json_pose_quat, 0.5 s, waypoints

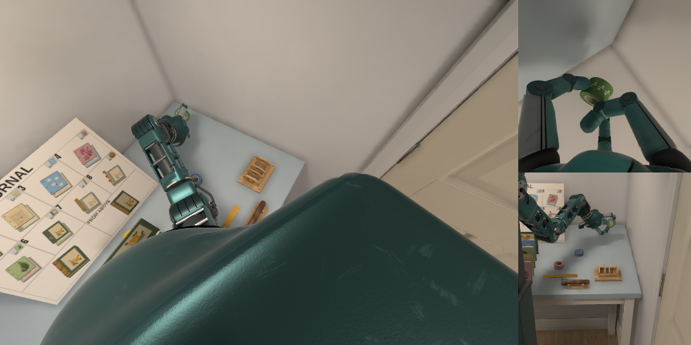R 674 -248 95, 72 -57 -39, 49 1 87, 41, tips 0 -33 145, -19 -11 99, -28 16 152. Base. Camera 74 -46 728, 32 -33 -89, -72 -69 0
{"arm": {"position": [0.674, -0.248, 0.095], "rotation": [0.527, 0.685, 0.477, 0.157], "gripper": 0.041, "thumb": [0.000, -0.033, 0.145], "index": [-0.019, -0.011, 0.099], "middle": [-0.028, 0.016, 0.152]}, "base": [0.000, 0.000, 0.000]}

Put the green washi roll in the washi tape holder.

{"arm": {"position": [0.659, -0.240, 0.114], "rotation": [0.500, 0.819, 0.196, 0.203], "gripper": 0.027, "thumb": [0.000, -0.028, 0.143], "index": [-0.018, -0.011, 0.099], "middle": [-0.018, 0.010, 0.149]}}
